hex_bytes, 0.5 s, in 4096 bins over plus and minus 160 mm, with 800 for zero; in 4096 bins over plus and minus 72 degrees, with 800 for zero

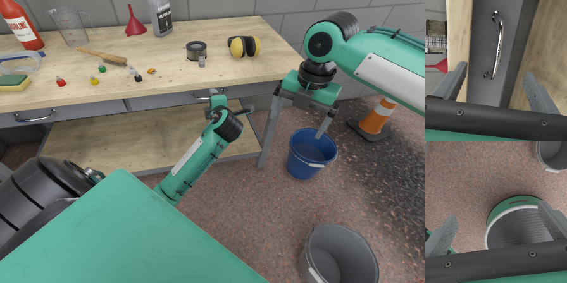R 210 364 382, 0 100 0, 80 0 -60, 110. L 1 474 603, -18 34 92, 5 94 -33, 77. Camera 544, 0 75 66, 100 0 0

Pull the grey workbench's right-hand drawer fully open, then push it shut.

8057FE8028008008000008098016958007FB7FE4C2
